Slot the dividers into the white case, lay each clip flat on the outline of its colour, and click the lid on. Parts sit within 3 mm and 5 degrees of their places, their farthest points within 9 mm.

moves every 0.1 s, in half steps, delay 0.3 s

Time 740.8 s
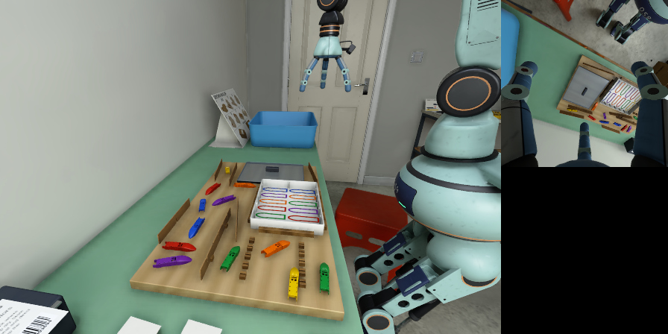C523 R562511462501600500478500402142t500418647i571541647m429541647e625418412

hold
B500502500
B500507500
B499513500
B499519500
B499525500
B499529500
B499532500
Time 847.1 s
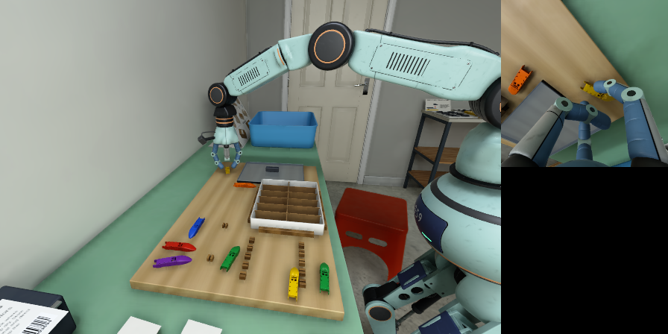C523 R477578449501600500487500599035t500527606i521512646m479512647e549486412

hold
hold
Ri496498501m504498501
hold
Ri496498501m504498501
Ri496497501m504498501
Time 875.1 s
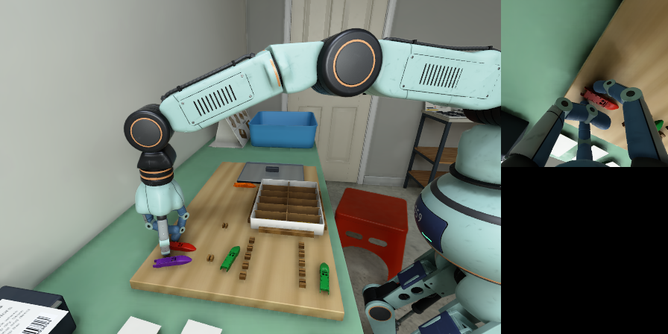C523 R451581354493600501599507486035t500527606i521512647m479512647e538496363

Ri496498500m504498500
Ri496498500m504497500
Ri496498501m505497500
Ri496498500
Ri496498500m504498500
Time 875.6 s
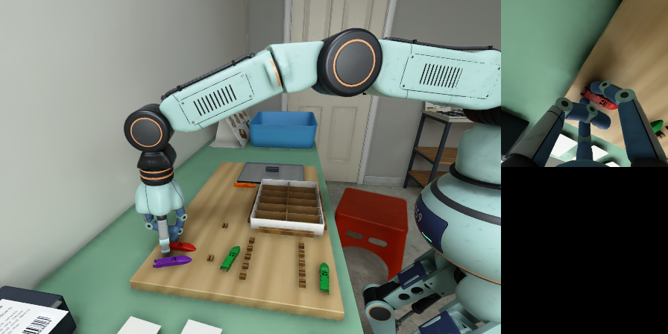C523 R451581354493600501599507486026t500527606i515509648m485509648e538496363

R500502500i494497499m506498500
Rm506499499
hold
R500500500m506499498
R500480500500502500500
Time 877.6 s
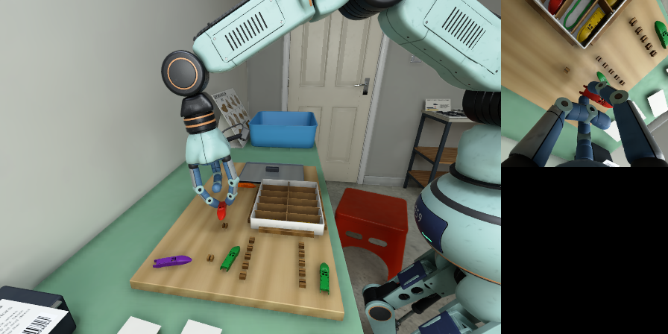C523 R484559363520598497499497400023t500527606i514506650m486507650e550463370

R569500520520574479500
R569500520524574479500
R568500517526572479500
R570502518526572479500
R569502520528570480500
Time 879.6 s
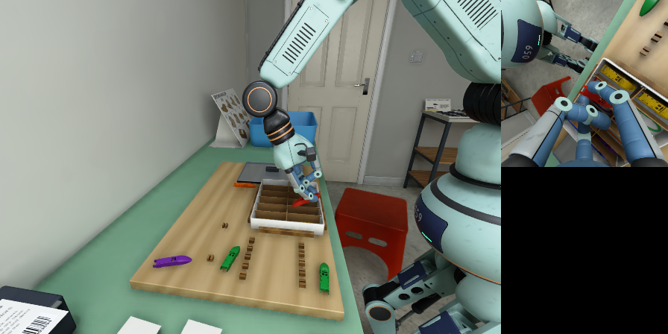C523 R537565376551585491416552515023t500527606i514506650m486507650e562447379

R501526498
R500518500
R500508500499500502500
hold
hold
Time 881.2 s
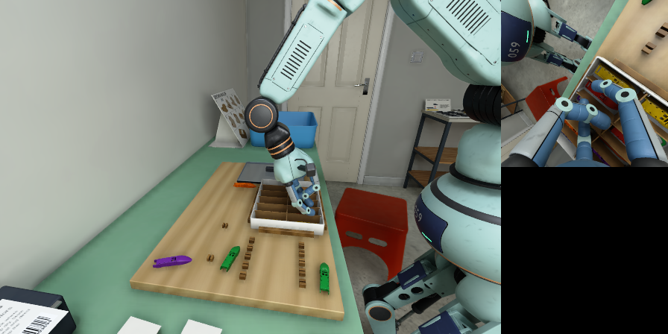C523 R537573376550586491415551514033t500527606i520510649m480511649e559451379

Ri501503499
Ri499499500
R500496500i499498499
R499478497
R498460489504506501500i499498499m499500499
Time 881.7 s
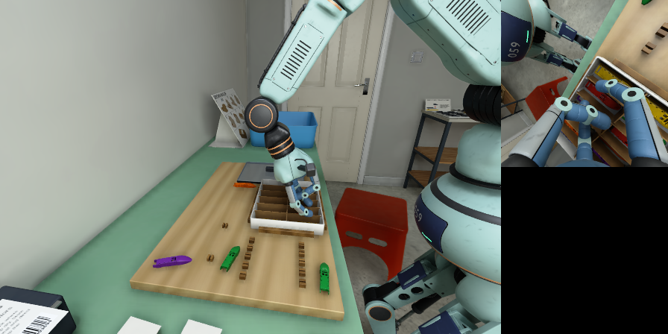C523 R536573376550586491415551514037t500527606i523515648m480512648e559451379

R496462463517526506500
R494472437528548512500
R494484424531560515500
R494492426530564517500
R491496427528568516500
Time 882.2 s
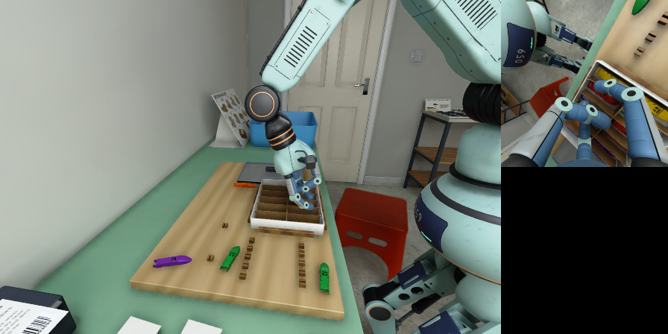C523 R536566373547588492416548524035t500527606i521513647m479512647e563446377

R491498427526570517500
R494500424523570519500
R494502426521570520500
R494510426518574521500
R493516428514574522500
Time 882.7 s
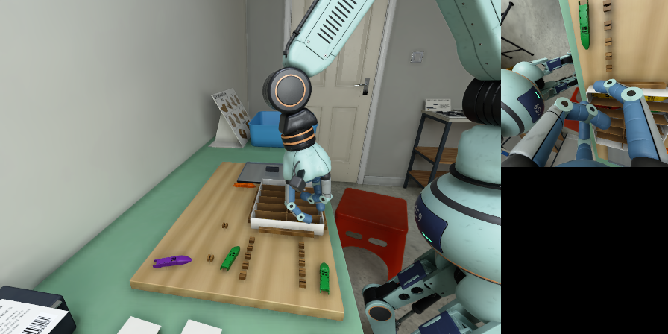C523 R533564350527596496448518583035t500527606i521512647m479512647e572438365

R494526432510572520500
R494536439508566520500
R495544454506548515500
R498542470502526507500
R499524485
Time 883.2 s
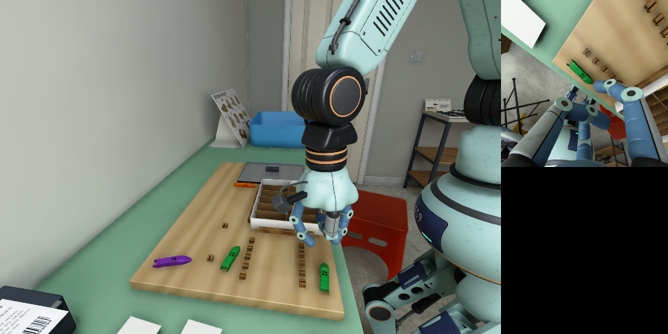C523 R531568333508600499504500600035t500527606i521512647m479512647e574438357

R499508496499502502500
hold
hold
hold
hold
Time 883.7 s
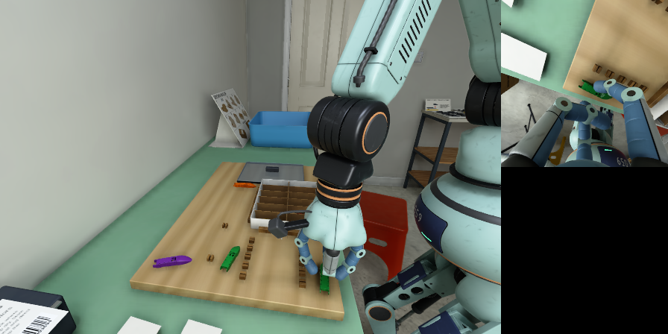C523 R530576325500600501527499596035t500527606i521512647m479512647e571442351

R499512502
R499522502
R500524500
R500518500
R500510500
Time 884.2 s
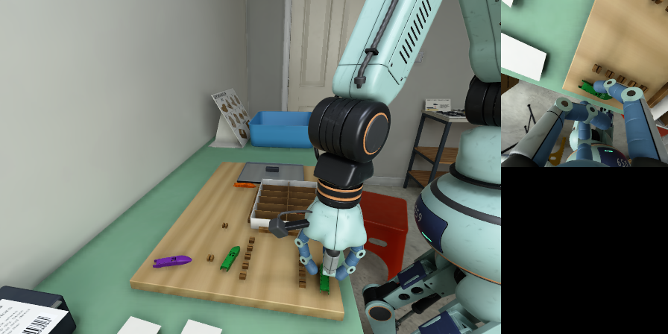C523 R530578326500600501527499596035t500527606i521512647m479512647e569444351

hold
hold
Ri496498501m504498501
hold
Ri496498501m504498501
Ri496498501m504498501
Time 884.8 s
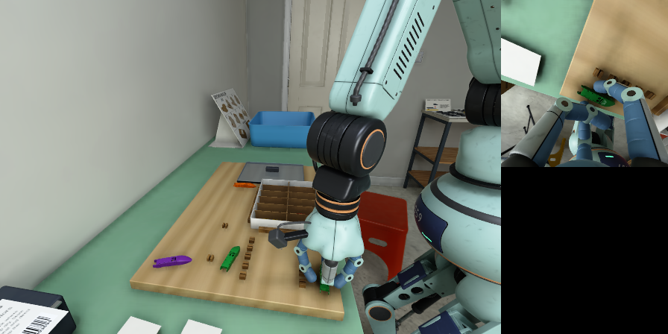C523 R530581325500600501527499596035t500527606i521512647m479512647e568445350

Ri496498501m504498501
Ri496498500m504498500
Ri495497500m505497500
Ri495497499m506497499
Ri495497500
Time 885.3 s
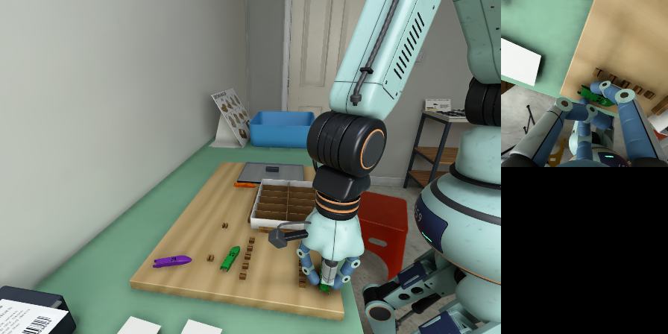C523 R530581325500600501527499596027t500527606i516509648m484509649e568445350

Ri494497499m507498499
Rm507498498
hold
R500498500i494499498
R500480500
R501458503498496499500
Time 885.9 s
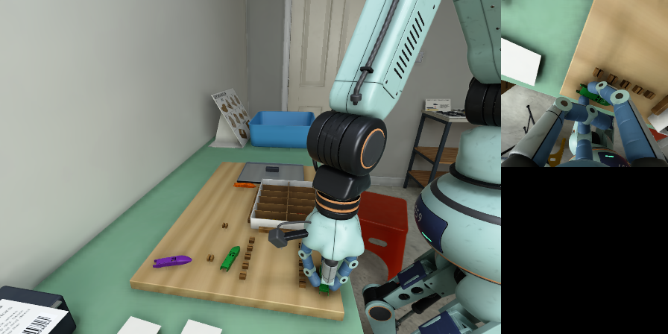C523 R530581326500600501527499596022t500527606i514506650m487506649e568445350

R502434513498482495500
R501420528496464488500
R503426552493448483500
R506444574492438480500
R508468587489432482500
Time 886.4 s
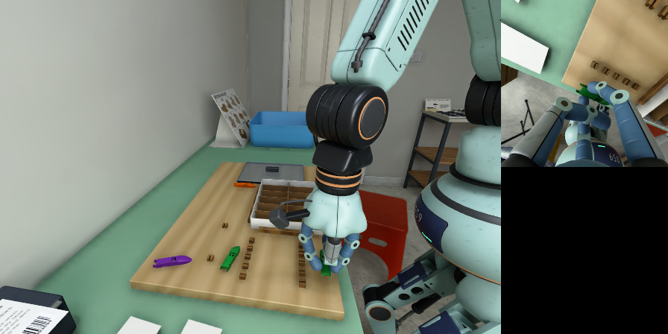C523 R530568328504600499513500599023t500527606i514506650m487506649e575438355

R510486594485432482500
R511496599483432482500
R509500598481434481500
R511502599479434482500
R511504599478436484500
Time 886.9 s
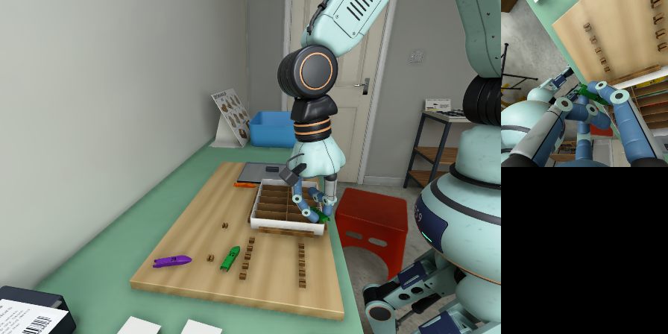C523 R533559352523597495455515588022t500527606i514506650m487506649e576435368

R511504599474436485500
R511506599472436484500
R510510594473442486500
R508518587476452490500
R508522568486470493500
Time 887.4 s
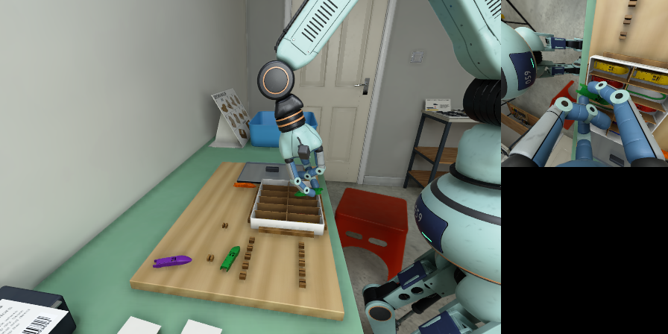C523 R537559379542590492419542541022t500527606i514506650m487506649e569440380

R506522544495486496500
R504514520498496499500
hold
hold
hold
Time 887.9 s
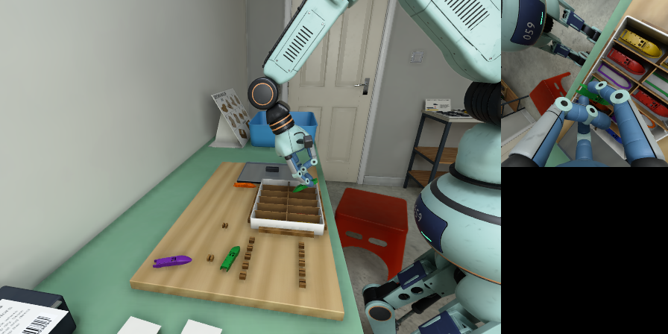C523 R539564395549586491415550515022t500527606i514506650m487506649e564446388

R497520497501498503500
R497540497503498503500
R496542499503498503500
R498532499
R500516500
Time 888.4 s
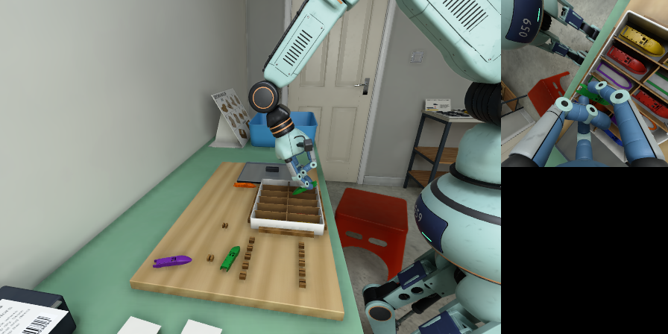C523 R538568394548587492414549515023t500527606i514506650m487506649e563448387

hold
hold
Ri505503501m496502500
Ri504502500
Ri504502500
Ri504503500m496503500
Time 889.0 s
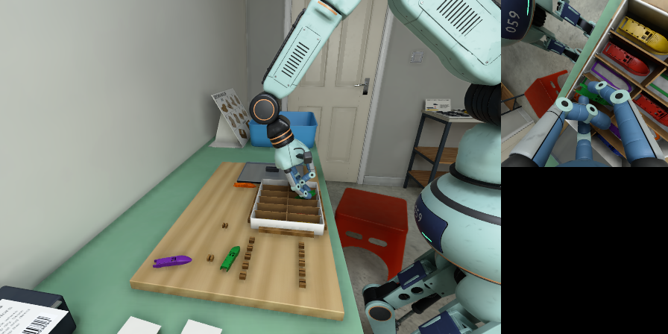C523 R538573394548588493414548515022t500527606i514506650m487506649e561450388

Ri504503499m496503499
Ri503504499m496503499
Ri503504499m496503499
Ri503503499m498502499
Ri503503499
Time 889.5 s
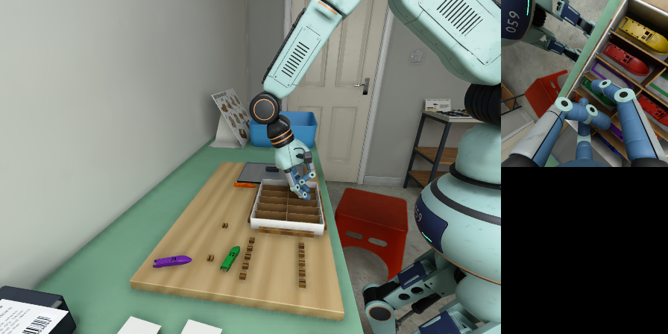C523 R538573394548588493414548515031t500527606i520510649m481510649e561450388

Ri504503499
Ri500500499
hold
R500496500i498499499m500500499
R499480497
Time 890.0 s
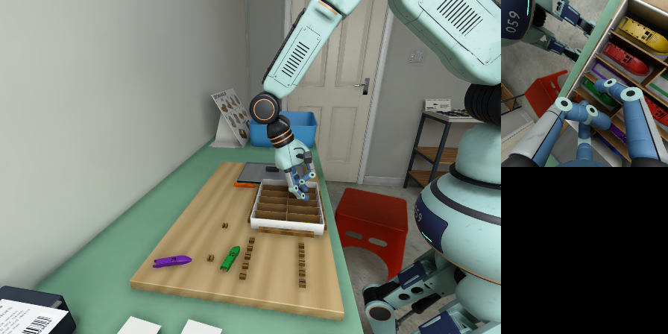C523 R538573394548588493414548515037t500527606i524514648m479512648e561450388

R492462491502504501500
R471460469511520504500m500501500
R447468444520536509500
R435482429526552511500
R434492427527562514500
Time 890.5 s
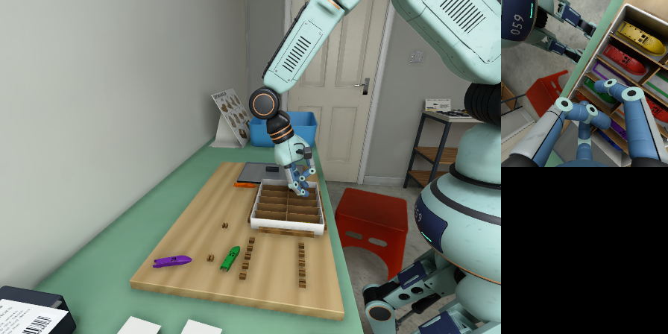C523 R537567393547588493414547518035t500527606i522513647m479512647e563447385

R433498424528566516500
R432498426526566517500
R432500426524568517500
R432500426519570517500
R432500426517568518500
